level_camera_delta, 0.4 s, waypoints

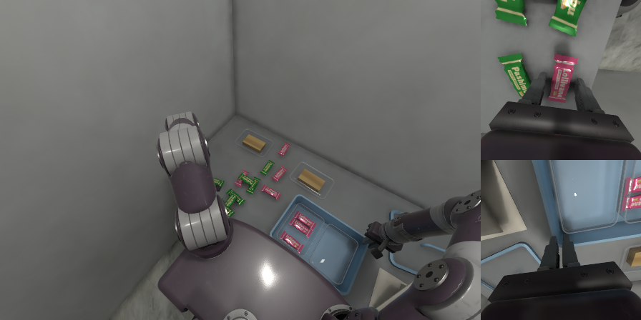R 487 801 160, 0 100 0, -78 0 63, 12. L -174 915 425, 0 100 1, -66 0 -75, 56. Base. Camera 933, 0 83 56, 100 0 0

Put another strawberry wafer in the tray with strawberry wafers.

R500500500 L500500500500500500481 B500500500
